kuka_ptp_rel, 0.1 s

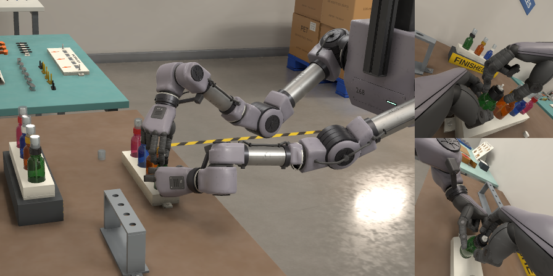R joints 52 -4 76 20 -97 -31, 676 -170 121, 0 0 -100, 75 66 0, 36, tips 15 21 124, 23 72 125, 5 72 125, -11 40 66, -27 37 60. L joints 54 -19 39 56 -56 5, 678 -164 79, -26 -90 -34, -96 28 0, 33, tips 14 -23 124, 23 -71 126, 5 -71 125, -12 -43 55, -28 -40 51. Torso joints 388. Base. Camera 1465 1259 787, -51 -79 -35, -85 53 5

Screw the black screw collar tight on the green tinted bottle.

R: PTP_REL {A1 -0.01, A2 -0.07, A3 0.01, A4 -0.06, A5 0.01, A6 0.02}
R: GRIP(30.9)
R: SET_thumb({thumb_x 0.0, thumb_y 2.4, thumb_z 0.0})
R: SET_index({index_x 0.0, index_y -2.5, index_z 0.0})
R: SET_middle({middle_x 0.0, middle_y -2.9, middle_z 0.3})
L: GRIP(18.0)
